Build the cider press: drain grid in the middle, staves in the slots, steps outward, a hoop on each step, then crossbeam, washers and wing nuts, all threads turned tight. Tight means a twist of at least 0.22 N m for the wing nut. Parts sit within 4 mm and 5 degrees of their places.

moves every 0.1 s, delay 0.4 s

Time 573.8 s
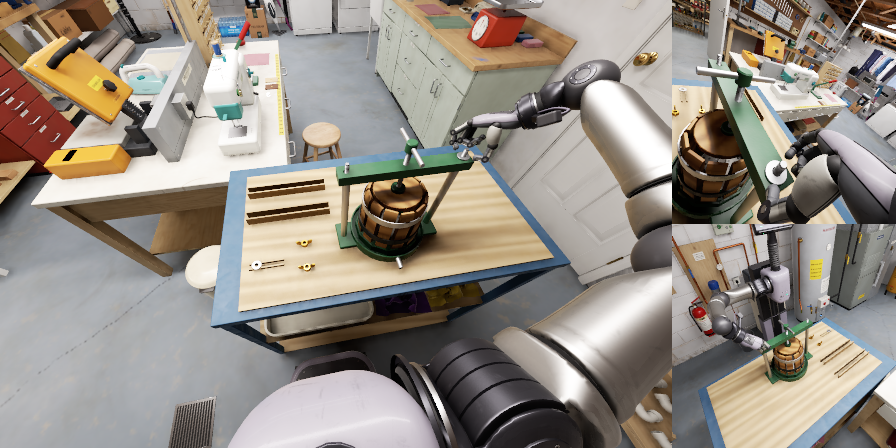C556 R572586354474594477436501577022t513515591i514564592m505536562r491534555e598558274 E490556

R499487499t500499500
R496476498
R483469496500502500500
R467470491500503499500e500494498
R451473487499504498500e501496495
R443475484499504498500
R438478483499504498500
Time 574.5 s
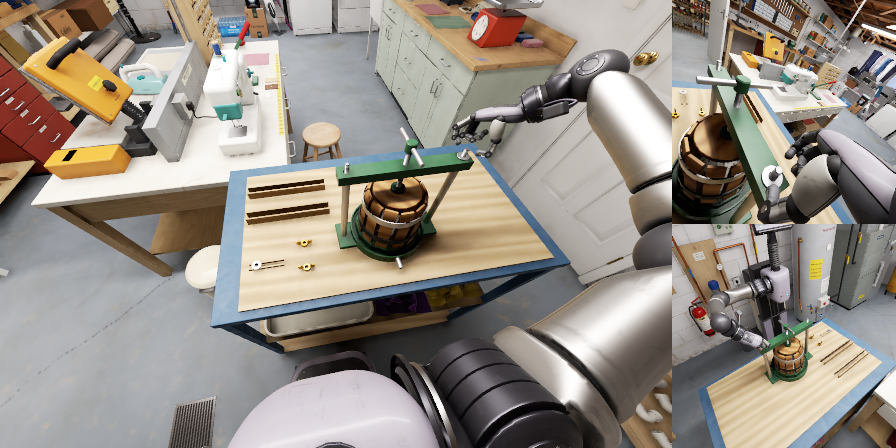C556 R570581353473594477436501577023t513514591i514564592m505536562r491534555e597556275 E490556

R436481482500504498500
R434485480501504498500
R434489478502504497500
R434496477504503496500
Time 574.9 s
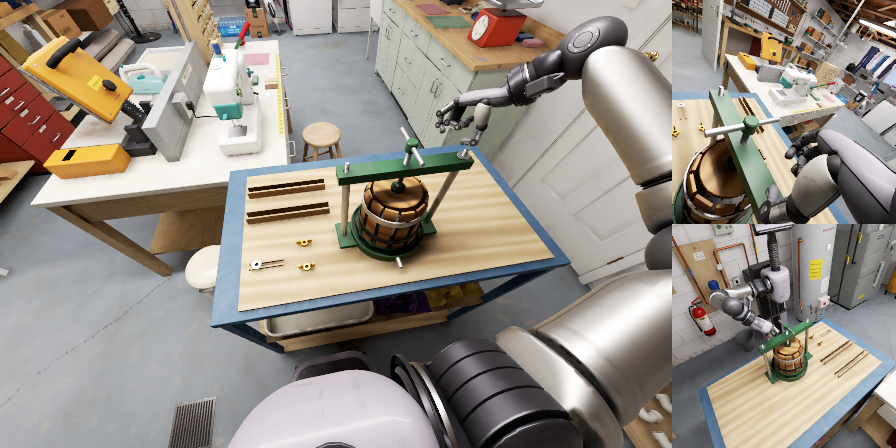C556 R553571349475594477440503580023t513514591i514564592m505536562r491534555e597554273 E490556

R435502476505503495500
R436512477506502495500e488483507
R438519477506502495500e484482510
R441528479505502495500e481481513
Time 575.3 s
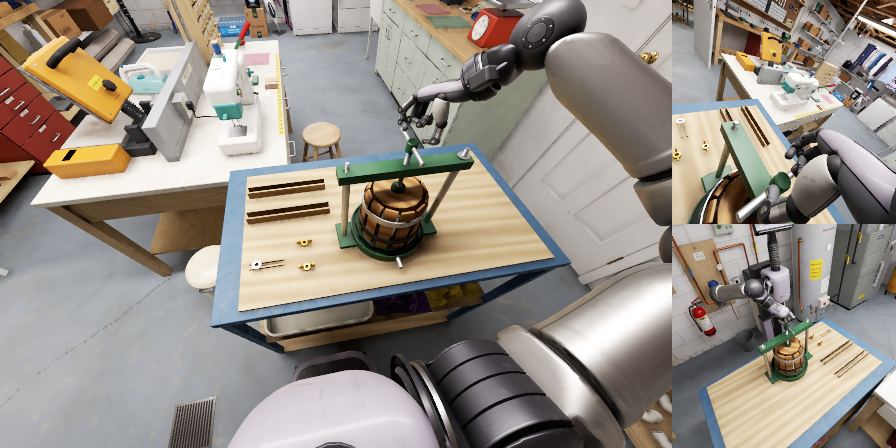C556 R530567342478595480444504583023t513514591i514564592m505536562r491534555e595548274 E490556

R443533480505502495500e475477515
R445539482504502496500
R447541483504502497500
R449544484503502497500
